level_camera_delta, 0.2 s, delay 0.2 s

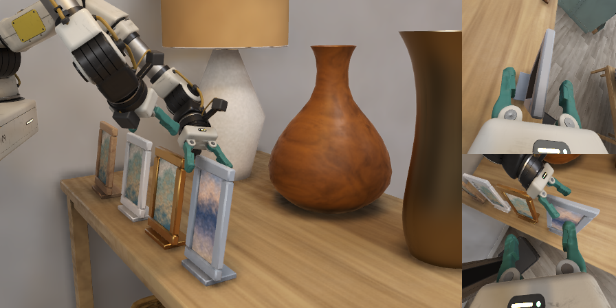R -145 171 933, 29 67 68, 92 0 -39, 72. L -47 266 1003, 31 60 -74, -85 -18 -50, 72. Camera 481, 0 23 97, 100 1 0

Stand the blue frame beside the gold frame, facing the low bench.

R500500500500500500501 L496457520500500500500
